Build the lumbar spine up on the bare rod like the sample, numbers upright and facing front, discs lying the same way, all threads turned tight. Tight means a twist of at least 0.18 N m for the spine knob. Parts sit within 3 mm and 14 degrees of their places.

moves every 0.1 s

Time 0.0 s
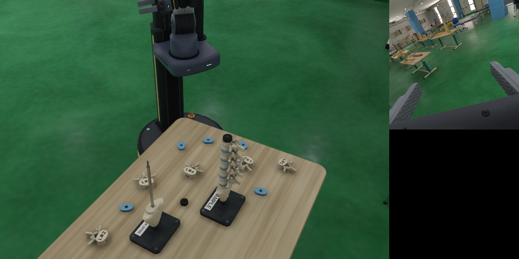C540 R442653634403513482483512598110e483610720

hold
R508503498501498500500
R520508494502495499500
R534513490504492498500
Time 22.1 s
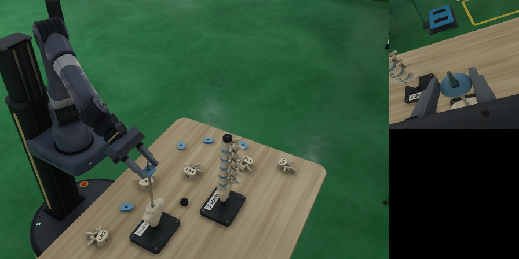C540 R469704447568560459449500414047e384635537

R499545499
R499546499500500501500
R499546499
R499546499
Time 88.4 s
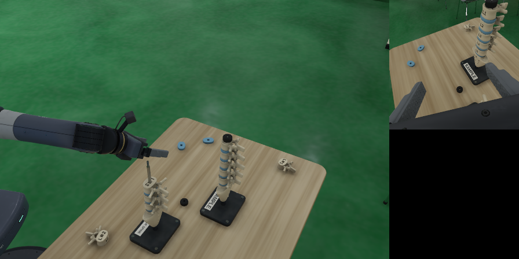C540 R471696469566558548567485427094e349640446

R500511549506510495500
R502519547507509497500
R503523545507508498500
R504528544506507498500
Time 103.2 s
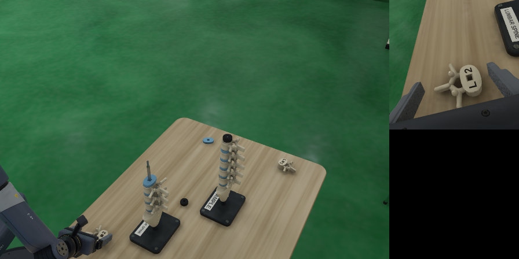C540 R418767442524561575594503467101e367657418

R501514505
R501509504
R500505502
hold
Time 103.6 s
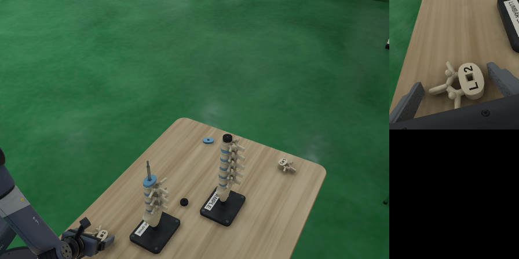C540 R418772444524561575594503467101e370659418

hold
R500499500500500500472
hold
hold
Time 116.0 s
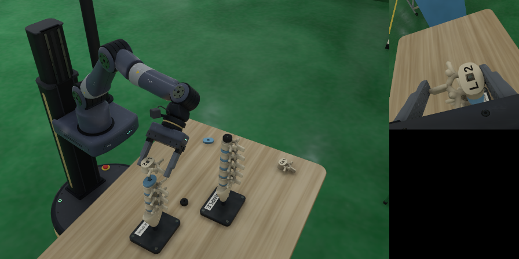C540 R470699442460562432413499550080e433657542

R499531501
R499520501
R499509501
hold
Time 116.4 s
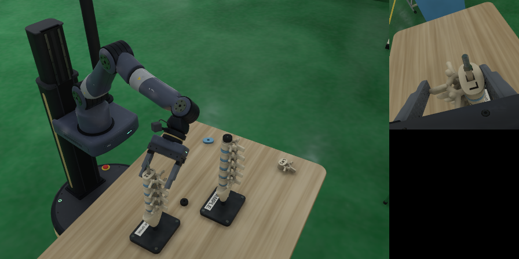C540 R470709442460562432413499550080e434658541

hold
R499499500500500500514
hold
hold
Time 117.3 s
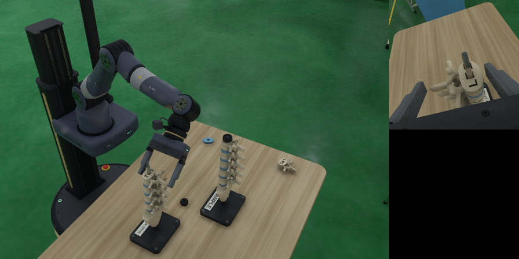C540 R472707445460562432413499550094e434658542

R513485524501496500500
R513494523502491500500
R514500525503487500500
R513506526503484501500
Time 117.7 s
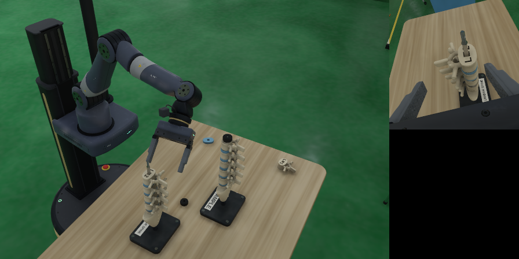C540 R478705455471564429407498536094e431652550

R513509526503481501500
R511511526502481500460
R510512527502481500500
R510513528501481500500
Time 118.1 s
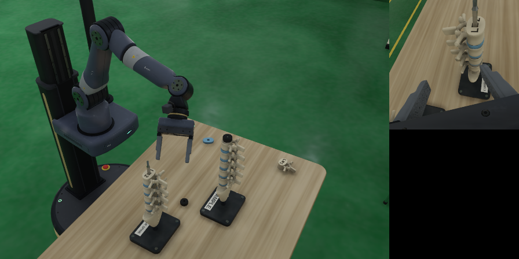C540 R483710467491566425400496508076e425645559

R510513528501482499500
R511514529501482499500
R510514530501481499500
R511515531501481499500
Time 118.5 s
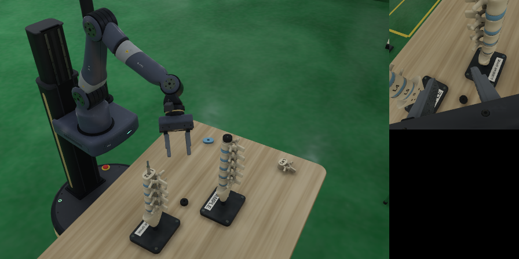C540 R488717480514566427402497479054e418640566

R511515532502481499500
R511517532502482499500
R511517534502482499500
R512518535502481500500
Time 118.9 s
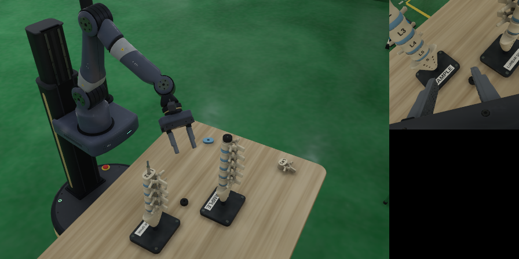C540 R493724495534568435412499453054e413637570

R511519535502481500500
R511520536502481500500
R511520537502481500500
R510520537502481500500
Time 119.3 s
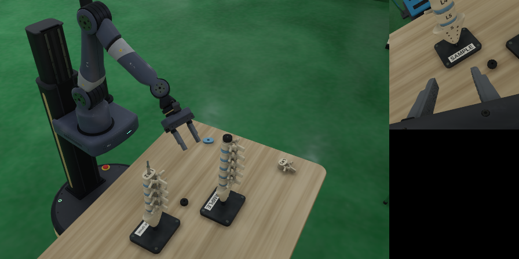C540 R498733511550570449428501430054e412637573

R509521538502481500500
R509521539501481500500
R508521539500481499500
R508522540500481499500
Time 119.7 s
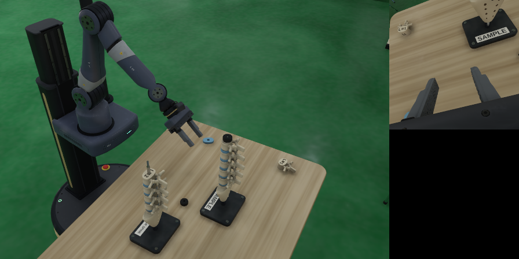C540 R502742528563570466451502413054e413637573

R508523540501481499500
R508523541500481499500
R508523542500481498500
R508523541500481498500
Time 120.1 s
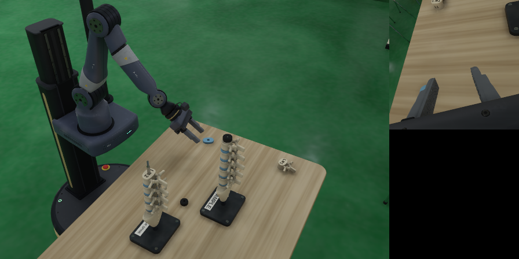C540 R506752546571568485478502402054e420639572

R507523542500481499500
R507522541500482498500
R506519535500485498500
R504514527499488499500
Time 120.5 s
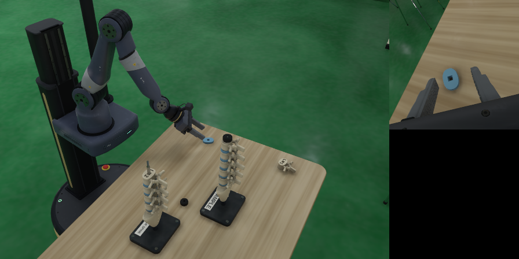C540 R509760562574567503502502400054e430644572

R501507515500493499500
hold
hold
hold
hold
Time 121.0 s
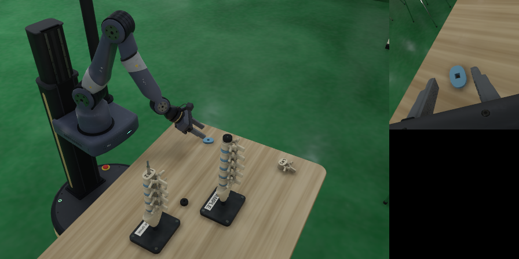C540 R509762564575566506506502400054e432645572

hold
R500500499
hold
hold
R500499500
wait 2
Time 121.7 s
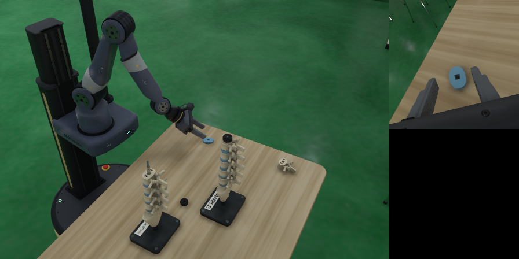C540 R509762564575566506506502400054e432645572

R506509500
R513518501
R515522501
R513520501
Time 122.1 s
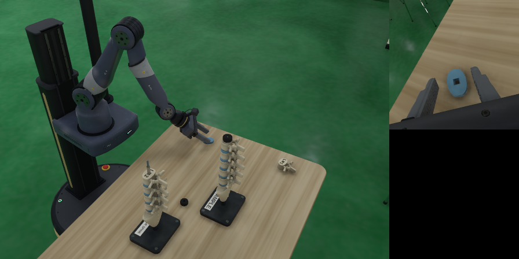C540 R514769565574566506506502400054e440650570

R508513501
R503506500
hold
hold
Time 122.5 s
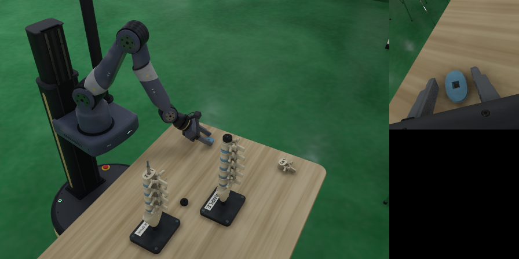C540 R516772565575566506506502400054e444653570

R499500500499501500473
hold
R499499500500500500500
hold
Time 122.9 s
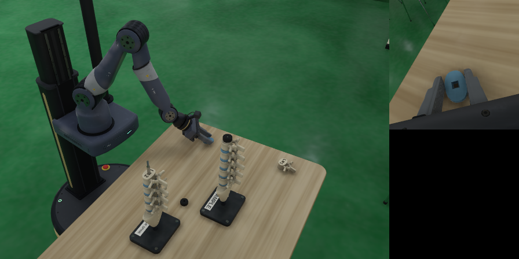C540 R516772565574567505506501400033e444653570

hold
hold
R499500500500500500493
R499500500500500500504
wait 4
R499487499
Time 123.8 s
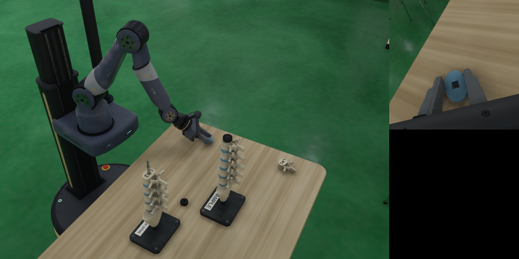C540 R516772565574567505506501400033e444653570

R498475498500501500500
R496469490501506501500
R495469480502512502500
R493470473503516502500
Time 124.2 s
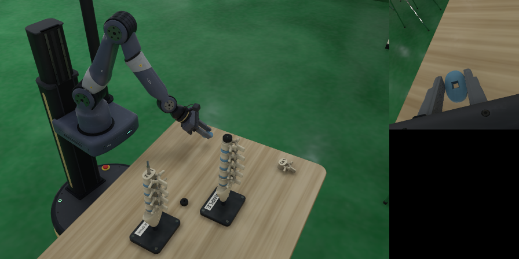C540 R515759559573568498494503400033e433646572

R492473471502517502500
R491475470502518502500
R490476468502519502500
R488476468501518503500
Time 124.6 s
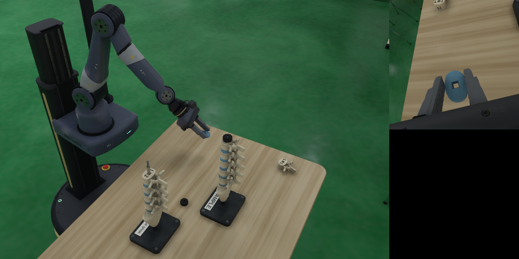C540 R511749545568571480466506406033e423640574

R488476468500518503500
R488475466500519502500
R487475465499519501500
R487474465498519501500
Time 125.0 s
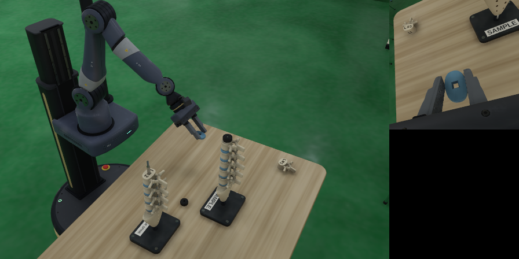C540 R506738531558572462442504419033e415637576

R488474465498518501500
R488475465498518501500
R487475465498518501500
R486475465498519500500
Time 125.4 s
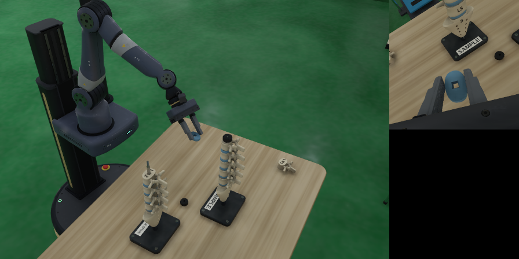C540 R501728516544572446422501438033e412636576

R486476466498519500500
R486476467498518500500
R485477467498518500500
R484478468498519500500
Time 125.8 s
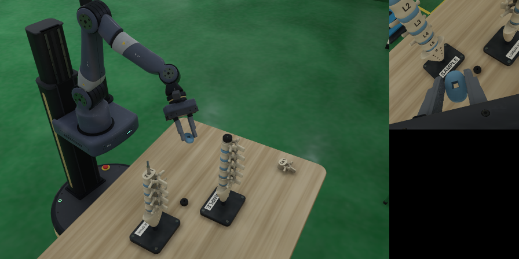C540 R495718501527570434408499462033e411636574

R484478468499519500500
R484478469499518500500
R484478469499518500500
R484479470499519500500
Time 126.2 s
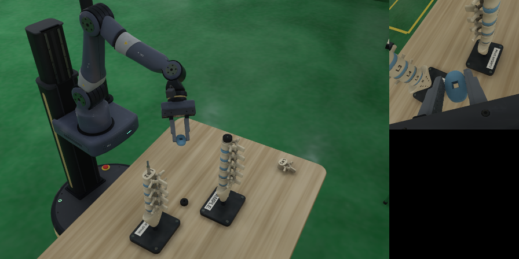C540 R488708487507570428401499489033e414638571

R484479471499519500500
R483479471499518501500
R483478470499518501500
R483478470498519501500
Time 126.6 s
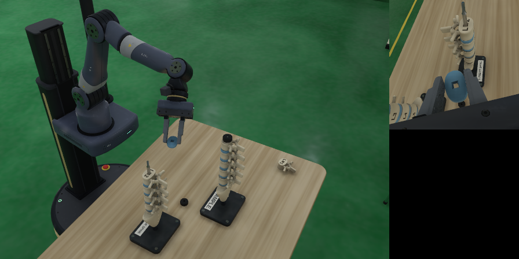C540 R481699474486569429401498517033e420641565

R483478470498518501500
R483477470498518500500
R483477471497518500500
R486481476497515500500
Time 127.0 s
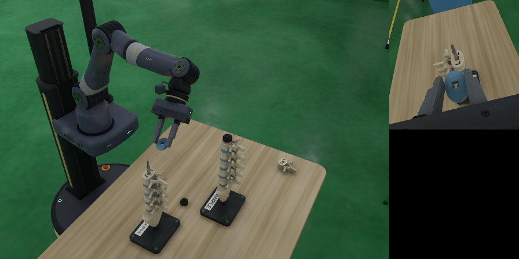C540 R475690461467566433410499543033e427647556

R489486482498511499500
R493492491499506499500
hold
R499499500
hold
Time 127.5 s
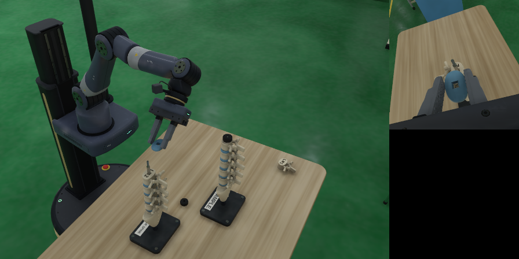C540 R473687457462566435413500550033e430650551

R498500499
R493500490
R488500480
R484501474
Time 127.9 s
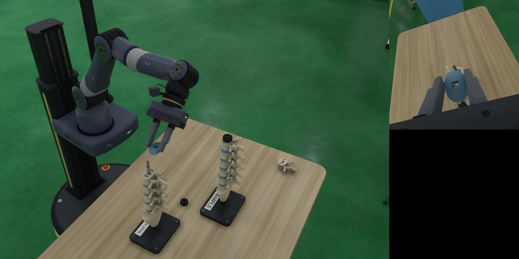C540 R470687453462566435413500550033e429651549

R484501474500499500500
R489505483
R495510494
R498513499
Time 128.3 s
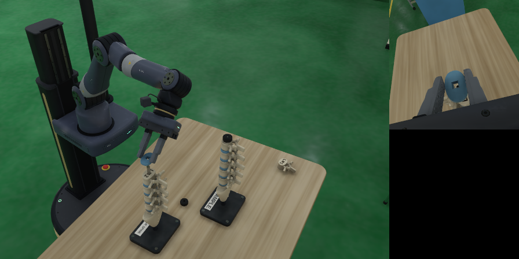C540 R466690445463566435413500549033e428653545

R499515500
R499519501
R499521501
R499520501
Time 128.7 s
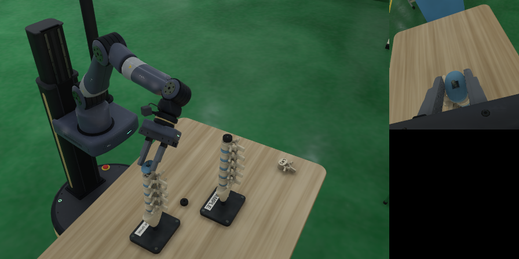C540 R465698445463566434413500549033e428652545

R499517500
R499508500
hold
hold
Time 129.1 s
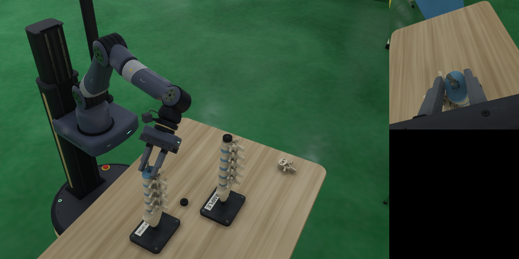C540 R465703445463566434413500549033e428653545

R499500501500500500514
hold
hold
hold
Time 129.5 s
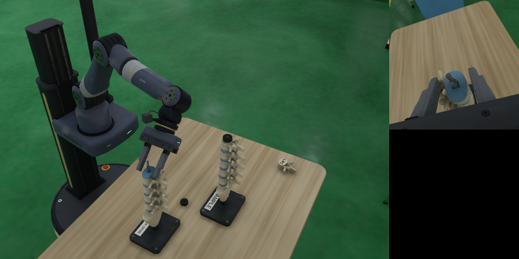C540 R465703445463566435413500549047e428653545

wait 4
R499499501
hold
hold
R504490509
R510483519
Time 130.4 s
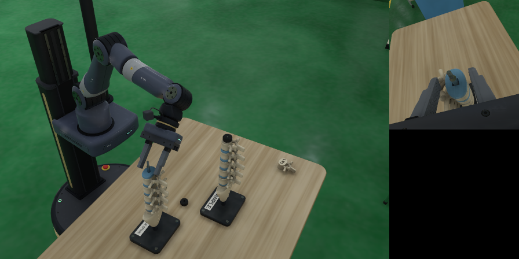C540 R467700448463566434413500549047e428652546

R517485526500496500500
R524494529501492501500
R531503533500487501500
R537512535500484501517
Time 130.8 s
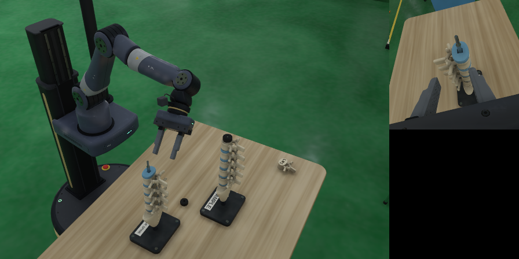C540 R479699461472565430407498535047e429649553

R539517536500484501500
R539521535500484501500
R539521534499484501500
R539521533499485500500
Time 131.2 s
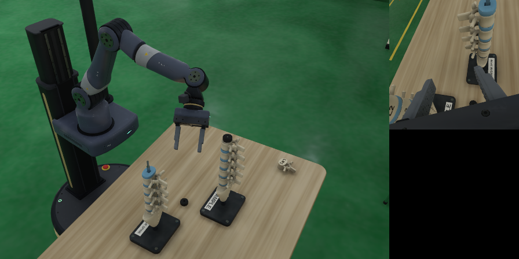C540 R497708477489564424401497512064e431647561

R541522532499486500500
R541522530499486499500
R542524529499486499500
R543524528499486499500
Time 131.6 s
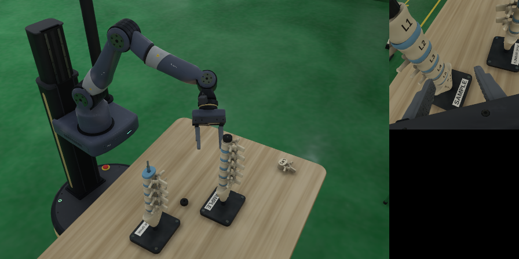C540 R515719490505563422400497491064e437650565

R543524527499486500500
R544525526500486500500
R544526526500485499500
R543525525500485498500
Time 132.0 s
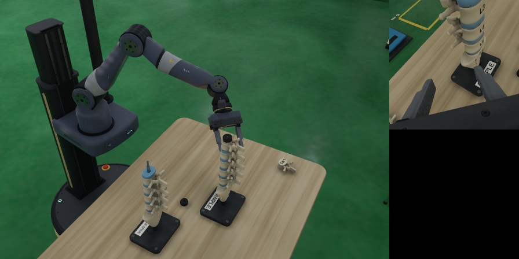C540 R535730502522562425405498470064e447656568

R543526525499485498500
R544526525499485499500
R544526524499485498500
R543526523498486498500
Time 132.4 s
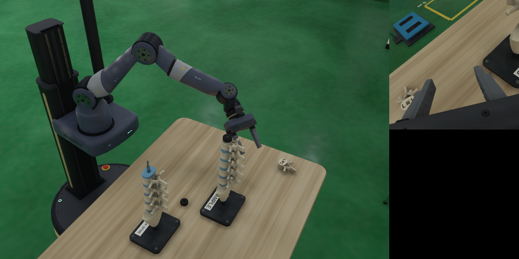C540 R554742513539561431413499450064e456665570

R544527524498485498500
R544527525498485497500
R543525524497485496500
R542525523497486496500
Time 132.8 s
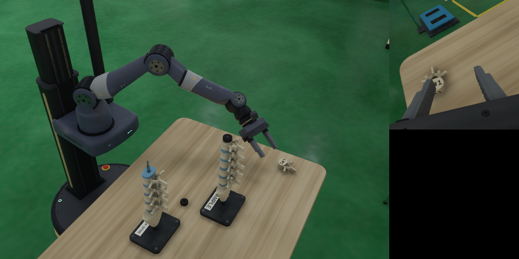C540 R574755524556556439427500432064e466678572

R535521519498488497500
R526516515499490498500
R514507508
R504501502499498499500
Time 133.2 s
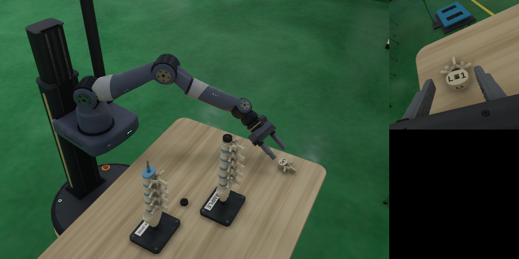C540 R584761529564554445435500424064e472688573

hold
hold
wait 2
R498498499
hold
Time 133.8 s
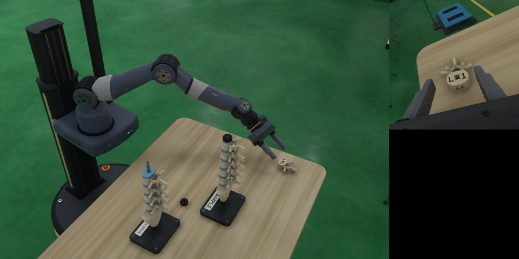C540 R583761529564554445435500424064e472688573

hold
hold
R503506496
R508513492
R509518491501500500500
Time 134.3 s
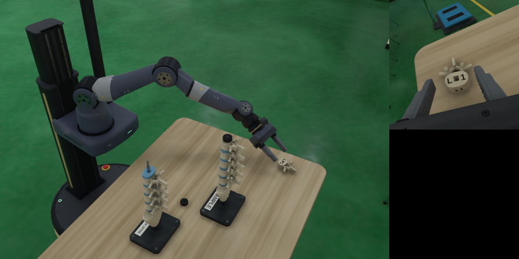C540 R585764527564554445435500424064e473692572

R507517493
R505516495
R504514496
R502509497
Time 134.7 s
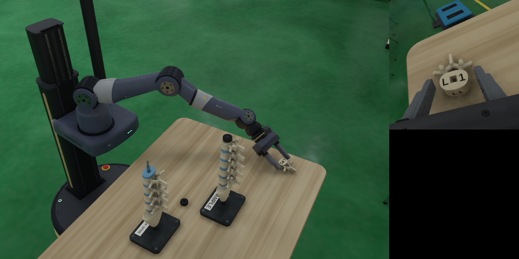C540 R588772525564554446435500424064e476701570

R500504498
R500501499
hold
hold
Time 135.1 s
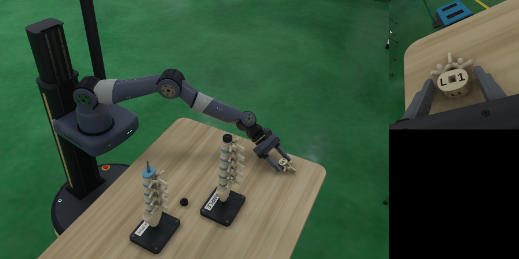C540 R589773524564554446435500424064e476703570

R498499500500500500473
hold
hold
hold
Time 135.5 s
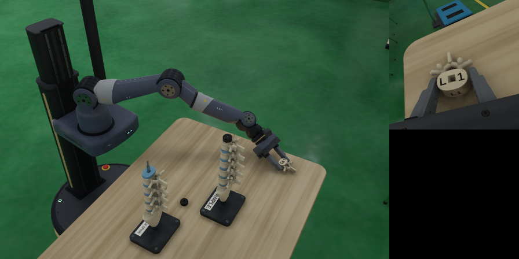C540 R589773524564554446435500424044e476703570

hold
hold
R499498500500500500493
R499498500500500500504
hold
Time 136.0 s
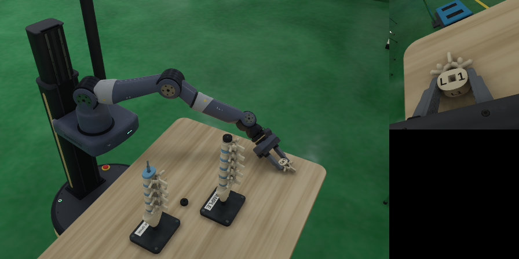C540 R589773524564554446435500424043e476703570

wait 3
R499487500
R497473499
R490461495499499499500
R482456490498499498500
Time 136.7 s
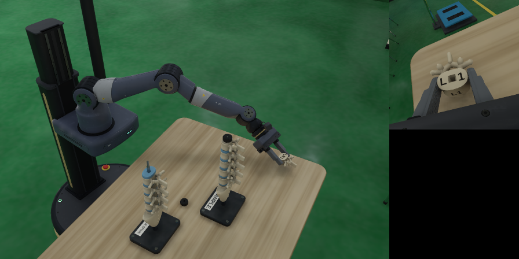C540 R587764523565554446436500424043e474695570

R475453487497498497500
R471454486497496497500
R469456486498496497500
R468457486498496497500
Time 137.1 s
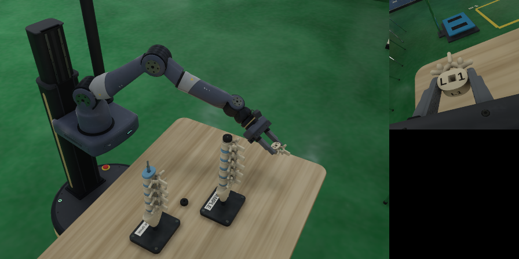C540 R576744517570549447439500420043e462673567

R467458487498495497500
R466458486498495496500
R466458485499495496500
R467459485499495496500
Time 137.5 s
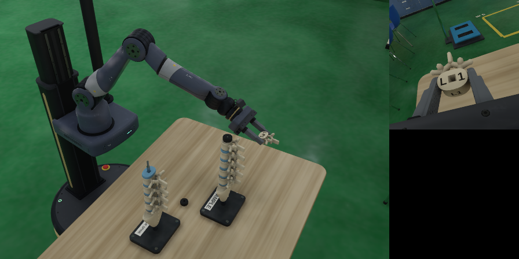C540 R562725511576543452446501416043e447657565

R466458484498495496500
R466459484498495496500
R468462483498496496500
R469465483498497497500
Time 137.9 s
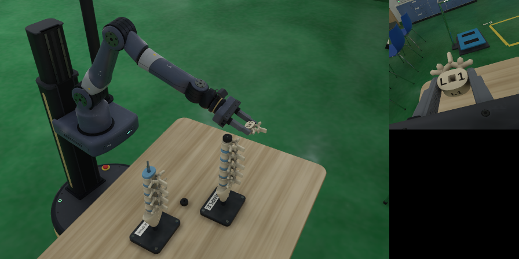C540 R548708504582538456452502412043e432647564

R468466481499497497500
R465465478499497498500
R463468476
R461470473499499500500
